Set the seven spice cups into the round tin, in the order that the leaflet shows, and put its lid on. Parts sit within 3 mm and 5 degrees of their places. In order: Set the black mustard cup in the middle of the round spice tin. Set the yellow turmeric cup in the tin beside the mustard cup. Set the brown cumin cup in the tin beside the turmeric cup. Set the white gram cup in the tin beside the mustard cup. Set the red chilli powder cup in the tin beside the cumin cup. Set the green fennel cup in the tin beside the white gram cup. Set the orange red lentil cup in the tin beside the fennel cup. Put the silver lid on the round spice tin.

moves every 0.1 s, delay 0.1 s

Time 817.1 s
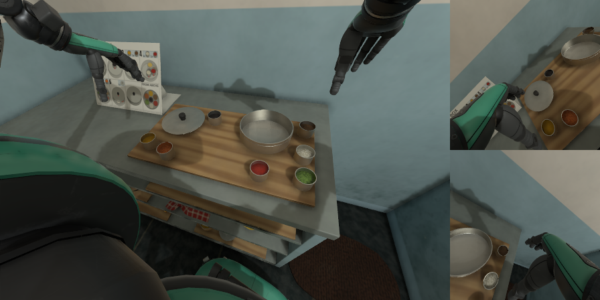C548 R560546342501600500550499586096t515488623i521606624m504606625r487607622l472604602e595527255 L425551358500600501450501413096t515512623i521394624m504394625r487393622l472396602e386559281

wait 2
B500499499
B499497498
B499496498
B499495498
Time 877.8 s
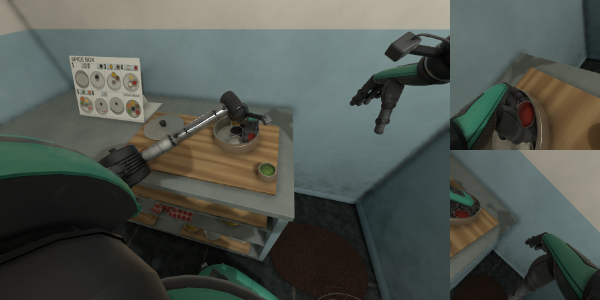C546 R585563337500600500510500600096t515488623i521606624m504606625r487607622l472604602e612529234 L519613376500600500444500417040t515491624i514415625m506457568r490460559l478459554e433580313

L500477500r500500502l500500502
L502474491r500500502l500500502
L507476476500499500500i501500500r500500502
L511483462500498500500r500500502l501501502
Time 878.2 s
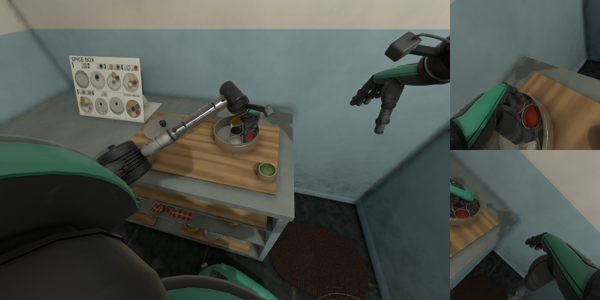C546 R585563337500600500510500600096t515488623i521606624m504606625r487607622l472604602e612529234 L519605375500600500444500417040t515491624i514415625m506457574r490460563l478460558e433578314

L514491452r500500502
L515497447499498500500e503508495
L516500445
L515503449500499501500
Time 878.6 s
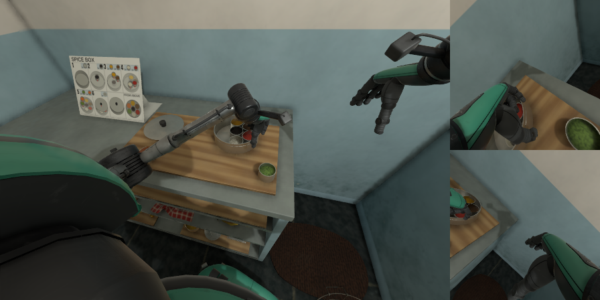C546 R585563337500600500510500600096t515488623i521606624m504606625r487607622l472604602e612529234 L525600356501600500447501415040t515491624i515416625m506457574r490460566l479461560e434581313

L513505454500498501500m500500501
L510507465
L506510479499499500500
L503509491
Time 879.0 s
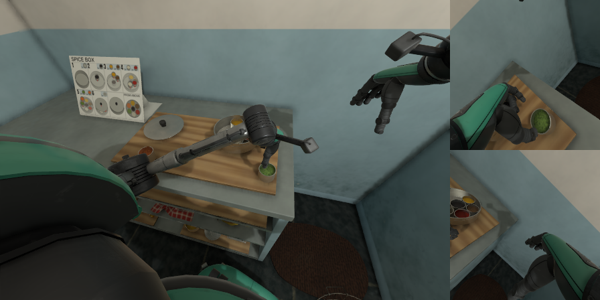C546 R585563337500600500510500600096t515488623i521606624m504606625r487607622l472604602e612529234 L530602336500600501449501414040t515491624i515416625m506457574r490460566l479461560e438585310

L501505497
hold
hold
hold
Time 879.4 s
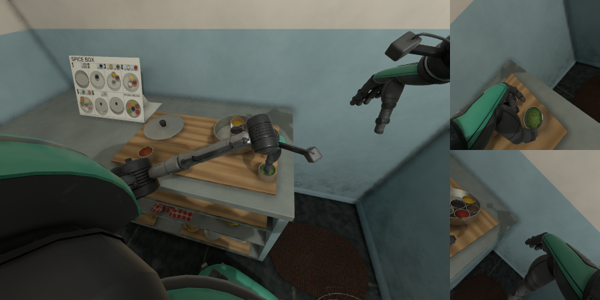C546 R585563337500600500510500600096t515488623i521606624m504606625r487607622l472604602e612529234 L531605334500600500449500414040t515491624i515416625m506457575r490460566l479461560e438586308

hold
L498504501t500503500i500496500
L496510501
L496516500
L497520500
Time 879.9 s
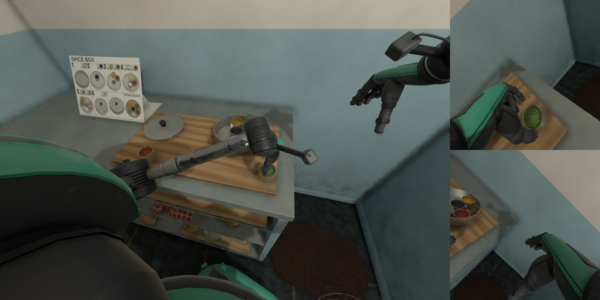C546 R585563337500600500510500600096t515488623i521606624m504606625r487607622l472604602e612529234 L530608334500600500449500414044t515494624i515412625m506457575r490460566l479461560e437587308

L498517500
L499512500
hold
hold
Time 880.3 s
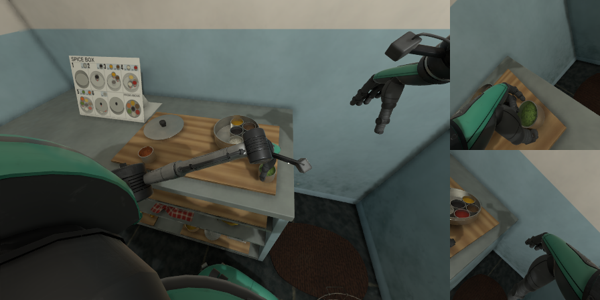C546 R585563337500600500510500600096t515488623i521606624m504606625r487607622l472604602e612529234 L529614334500600500449500414045t515494624i515412625m506457575r490460566l479461560e435588306

hold
L500500500
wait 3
Lt500494500i500506500
Lt500490500
Lt500495500i500506500
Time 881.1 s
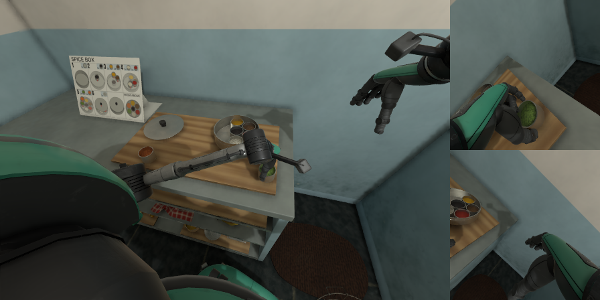C546 R585563337500600500510500600096t515488623i521606624m504606625r487607622l472604602e612529234 L529614334500600500449500414040t515491624i515415625m506457575r490460566l479461560e434588305

Lt500496500i499506500
Lt501500500i500503500
Lt501494500i501506500m500500498r500499498l500500498
Lt500492500i501508500m500500497r500500497l501500497
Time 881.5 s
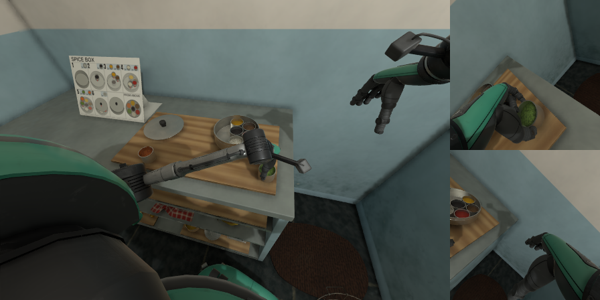C546 R585563337500600500510500600096t515488623i521606624m504606625r487607622l472604602e612529234 L529614334500600500449500414036t515488624i515418625m506457575r490460566l479461560e434588305

Lm500500497r500500497
L500496500t500491499i501509499m500500497r500500497l501499497
L500491500m500500497r500500497
L500481500500498500500t500491499m500500497r500500497l500500498
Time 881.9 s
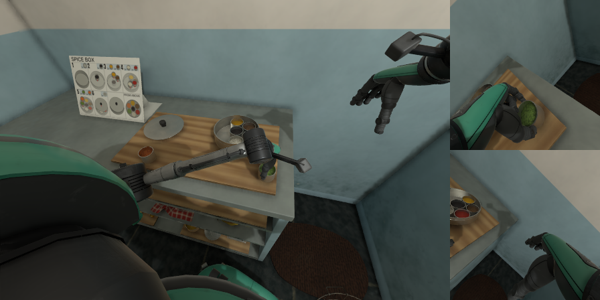C546 R585563337500600500510500600096t515488623i521606624m504606625r487607622l472604602e612529234 L529613334500600500449500414034t515487625i515419625m506456571r490460562l479460556e434588306

L500471500500496500500m500500497r500500497l500500498
L496464505500493500500e511492512
L489463514500489500500m500500497r500499497l500499498e508489513
L480470524500486500500
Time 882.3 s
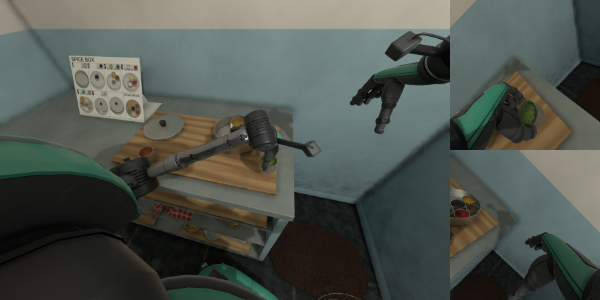C546 R585563337500600500510500600096t515488623i521606624m504606625r487607622l472604602e612529234 L528600336500600500457500410034t515487624i516419625m506456567r490460559l479460554e438586309

L473482533500486500500m500500497l500499498
L468492538500486501500
L466497539500486501500m500499498r500499499l500499499
L467499539500486500500
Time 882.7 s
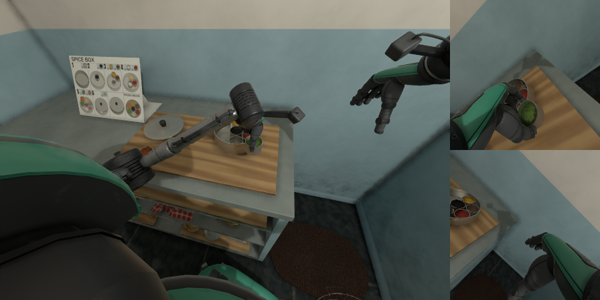C546 R585563337500600500510500600096t515488623i521606624m504606625r487607622l472604602e612529234 L514594352500600500479500402034t515487624i516419625m506456564r490459557l478459551e433582312

L467500539501486500500
L468501539501486501500r499498499
L469501538500486501500e490491503
L472501534500486500500
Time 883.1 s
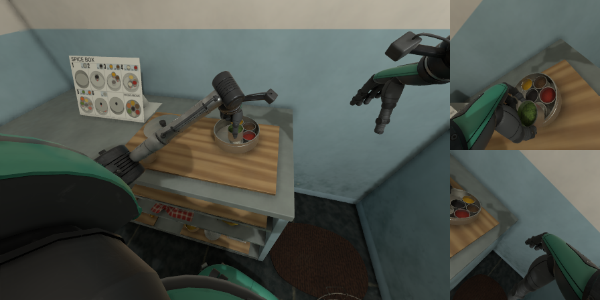C546 R585563337500600500510500600096t515488623i521606624m504606625r487607622l472604602e612529234 L502594367500600500497500400035t515487624i516419625m506455563r490457556l478458551e429580312

L476503528501485500500
L483506519501487500500
L490507511501489500500
L495506505501493501500
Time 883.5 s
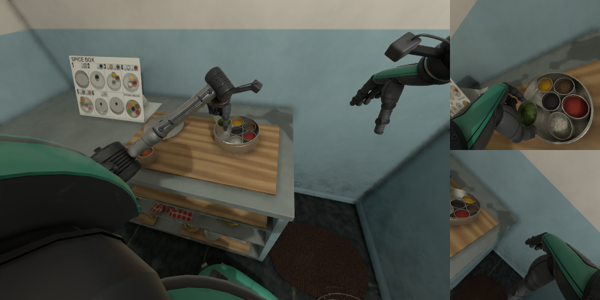C546 R585563337500600500510500600096t515488623i521606624m504606625r487607622l472604602e612529234 L493596378500600500517500402035t515487624i516419625m506455563r490457556l478458551e428578313

L499503502500497501500
hold
hold
hold
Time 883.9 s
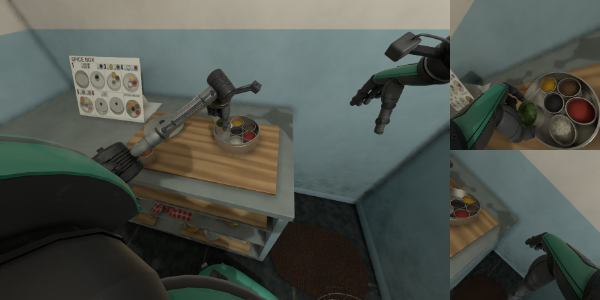C546 R585563337500600500510500600096t515488623i521606624m504606625r487607622l472604602e612529234 L492597379500600500522500402035t515487624i516419625m506455563r490457556l478458551e429578313

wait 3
L500501499
L500502499
L500506499
L499510499
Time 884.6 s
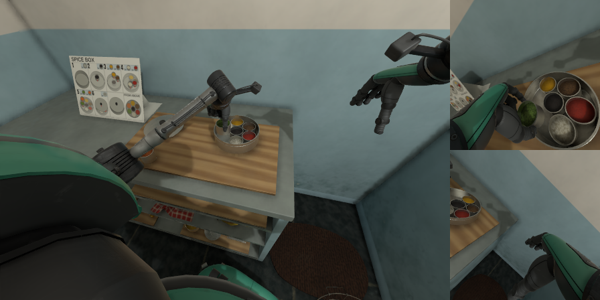C546 R585563337500600500510500600096t515488623i521606624m504606625r487607622l472604602e612529234 L492598379500600500522500402035t515487624i516419625m506455563r490457556l478458551e429578312

L499511499
L498511499
L499515499
L500519500
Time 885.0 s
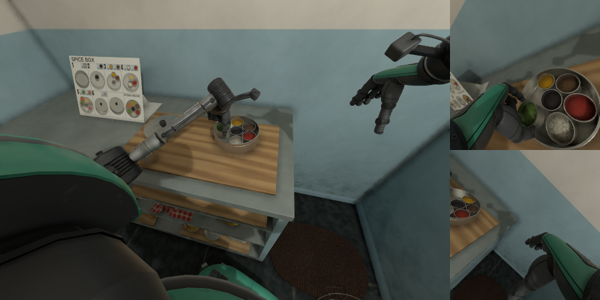C546 R585563337500600500510500600096t515488623i521606624m504606625r487607622l472604602e612529234 L492603379500600500522500402035t515487624i516419625m506455563r490457556l478458551e428580311

L500520500t502491499i500508499
L501519500
L501513500
L500507500
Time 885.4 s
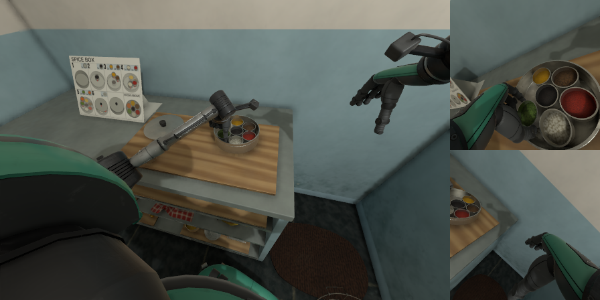C546 R585563337500600500510500600096t515488623i521606624m504606625r487607622l472604602e612529234 L492612379499600500522500402035t516487624i515419625m506455563r490457556l478458551e427582309

L500503499t499491500
L500501499
hold
hold
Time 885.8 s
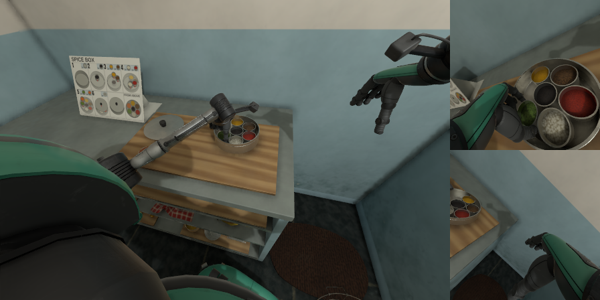C546 R585563337500600500510500600096t515488623i521606624m504606625r487607622l472604602e612529234 L492613379500600500522500402035t516487625i515419625m506455563r490457556l478458551e427582308

hold
Lt499496499i500505500
Lt500501500i500501500
Li500499500
Lt500501500i500498500
Lt500502500i500498500
Li500498500
hold
Lm500501505r500502504l501502502
L500497500m500500506l500501503
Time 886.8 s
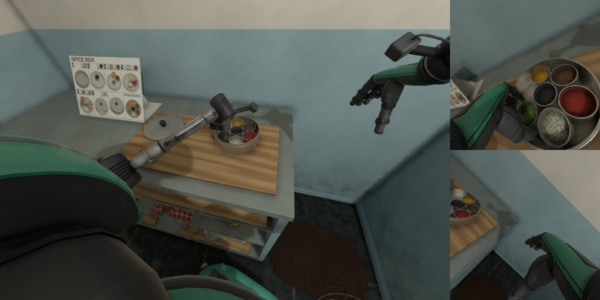C546 R585563337500600500510500600096t515488623i521606624m504606625r487607622l472604602e612529234 L492613379500600500522500402040t515490625i515416625m506455563r490457556l478458551e427583308

L500492500m500500506r500502507l501502505
L500485500m500500506r500500504l500500504
L499478500500501500500m500501505r500500502l500500502
L491475498500504500500r500500502l500500502e487489504
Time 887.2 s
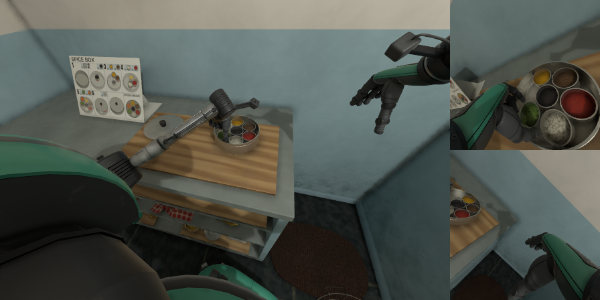C546 R585563337500600500510500600096t515488623i521606624m504606625r487607622l472604602e612529234 L492609379500600500522500402040t516491625i515416625m506456572r490459562l478460556e427582309

L476477494500509500500
L460484491499512500500m500500501r500500502
L450492488499513499500r500500502l501500501
L450497488500512499500l501500501e441463473
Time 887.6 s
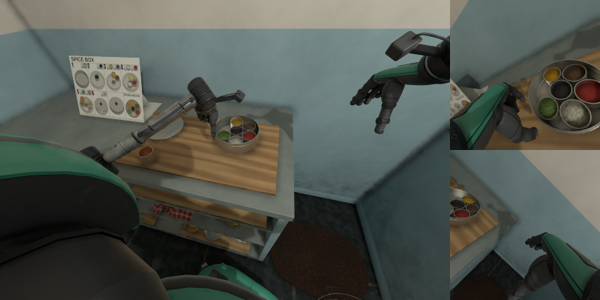C546 R585563337500600500510500600096t515488623i521606624m504606625r487607622l472604602e612529234 L479600376500600500508500400039t516491625i515416625m506457574r490459564l478460558e415576307

L458499489500510500500
L465499490499509500500l500501501e467478473
L464499490499510500500e481509463
L455500489499511500500e488526453
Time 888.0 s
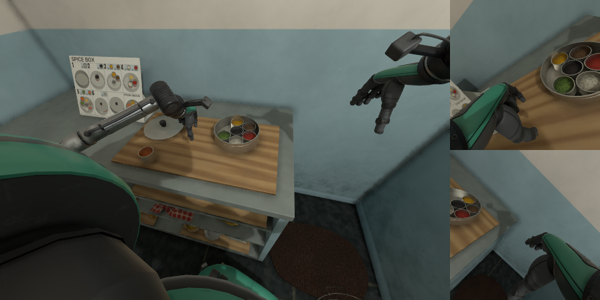C546 R585563337500600500510500600096t515488623i521606624m504606625r487607622l472604602e612529234 L462600371500600500492500400039t515491625i515416625m506457574r490459566l478461559e394562295

L446500488500511500500
L443500487500512501500
L444500487500513501500
L446501487499513501500
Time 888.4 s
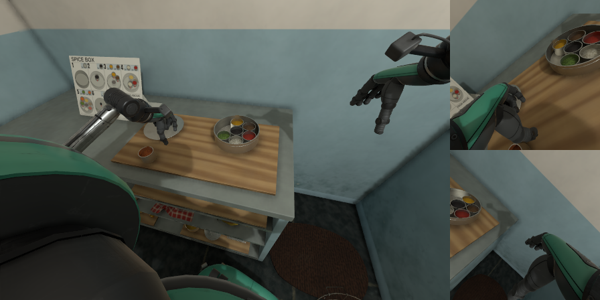C546 R585563337500600500510500600096t515488623i521606624m504606625r487607622l472604602e612529234 L437600365500600501472501404039t515491625i515416625m506457574r490459566l478461560e390574270

L449503488499512500500
L455506490500512500500
L466509492500512500500
L479511495500510501500
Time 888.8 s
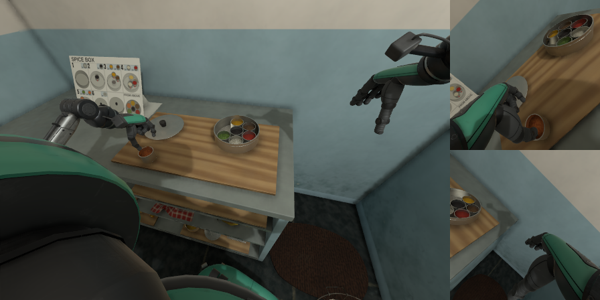C546 R585563337500600500510500600096t515488623i521606624m504606625r487607622l472604602e612529234 L419601361501600501457501410039t515491625i515416625m506457574r490459566l478461560e390576261

L490509498500506501500
hold
L500501500499501500500
hold
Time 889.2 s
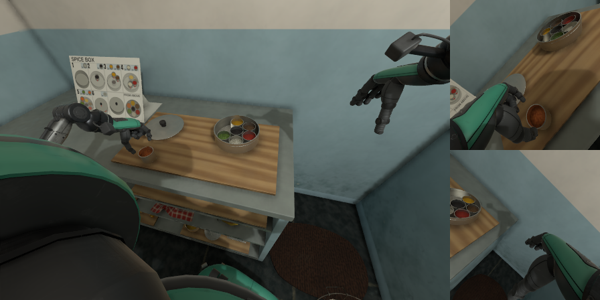C546 R585563337500600500510500600096t515488623i521606624m504606625r487607622l472604602e612529234 L415604360500600500450500414039t515491625i515416625m506457574r490459566l478461560e390576259

hold
hold
L500504499t499504500i500496501
L500509499
L500516499i500497500
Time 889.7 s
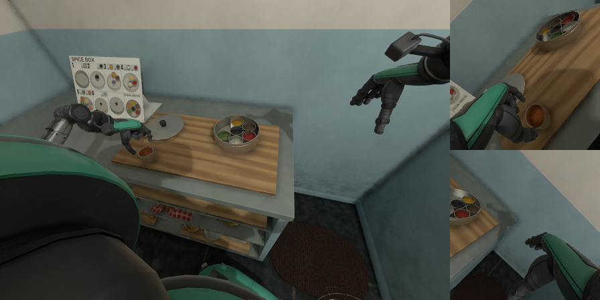C546 R585563337500600500510500600096t515488623i521606624m504606625r487607622l472604602e612529234 L415606360500600500449500414043t515493625i515413626m506457574r490459566l478461560e390576260

L500520499
L500517499
L500511500
L500505500
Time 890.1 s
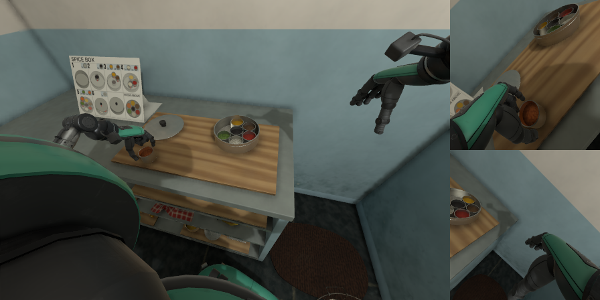C546 R585563337500600500510500600096t515488623i521606624m504606625r487607622l472604602e612529234 L415613360500600500449500414045t515494625i515411625m506457574r490459566l478461560e391578258

hold
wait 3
Lt500496500i500506500
Lt500491500i500511500
Lt500490500i500506500
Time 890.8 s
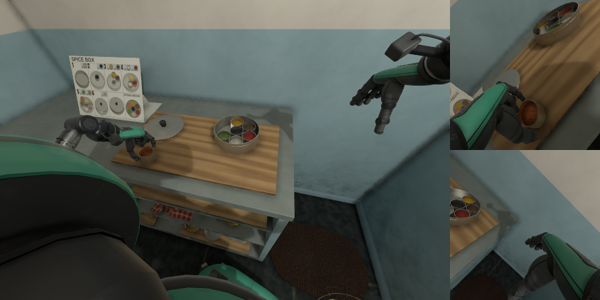C546 R585563337500600500510500600096t515488623i521606624m504606625r487607622l472604602e612529234 L415614360500600500449500414044t515494625i515413625m506457574r490459566l478461560e392578258

Lt500498500i500505500
hold
Lt501497499i501508499m500500498r500500499l501499498
Lt501493499i501509499m500500497r500500497
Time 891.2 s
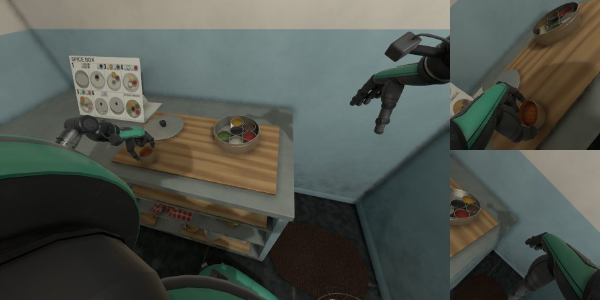C546 R585563337500600500510500600096t515488623i521606624m504606625r487607622l472604602e612529234 L415614360500600500449500414036t514489625i515419625m506457574r490459566l478461560e392578258

Lt501492499i501507499m500500497l501499497
L500496500t500489499i500508499m500500497r500500497
L500490500m500500497r500500497l501500498
L500479500i500509500m500500497l500500498
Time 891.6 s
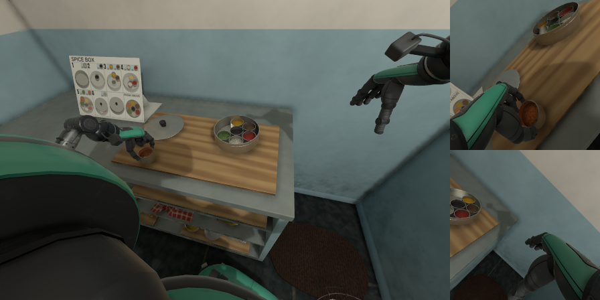C546 R585563337500600500510500600096t515488623i521606624m504606625r487607622l472604602e612529234 L415613360500600500449500414035t515489624i515421625m506457571r490459563l479460557e392578258

L500468500t500491500m500500497r500500497l500500498
L507463503500501500500
L520463509m500500497r500499497l500499498
L533471515500502500500e493485528
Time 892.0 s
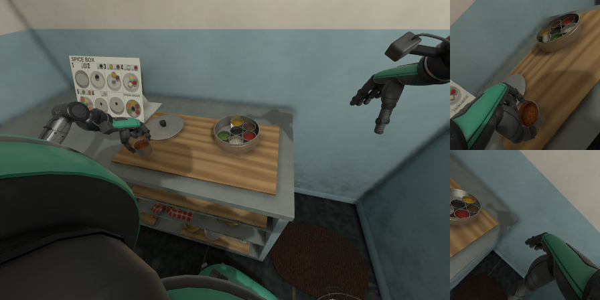C546 R585563337500600500510500600096t515488623i521606624m504606625r487607622l472604602e612529234 L416602360500600500449500414034t515488624i514421626m506457567r490459559l479460554e390576261

L542484519m500500497r500499498l500499498e494483531
L546494521500501500500
L548498522500501500500
L548500521500502500500m500499499r500499499l500499499
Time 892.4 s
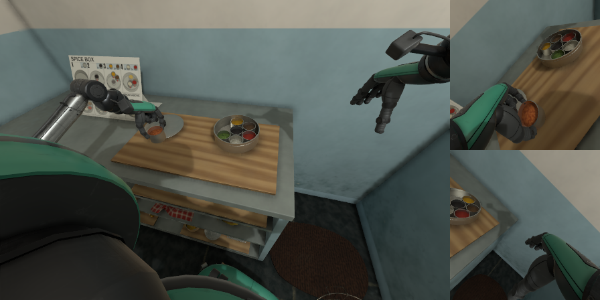C546 R585562337500600500510500600096t515488623i521606624m504606625r487607622l472604602e612529234 L433593368500600500447500415034t514488625i514421626m506457564r490458557l478459552e388568274

L549500521
L545500520501501499500e503461537
L540499518501502499500
L536500516
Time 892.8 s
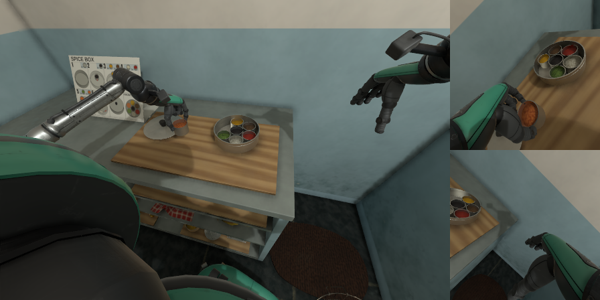C546 R585562337500600500510500600096t515488623i521606624m504606625r487607622l472604602e612529234 L453593377499600499445499416035t514488625i514421626m506456563r490458556l478458551e389554291

L531500516e516426533
L529499516e527429530
L532500515e535448529
L537500518501501499500e540466529
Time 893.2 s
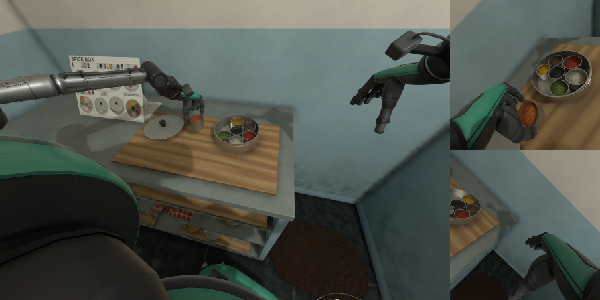C546 R585562337500600500510500600096t515488623i521606624m504606625r487607622l472604602e612529234 L470593385499600499444499417035t514488625i514421626m506456563r490458556l478458551e400520309

L542500520501502499500e545475529
L541502518e546482526
L535504516501502499500
L523506511
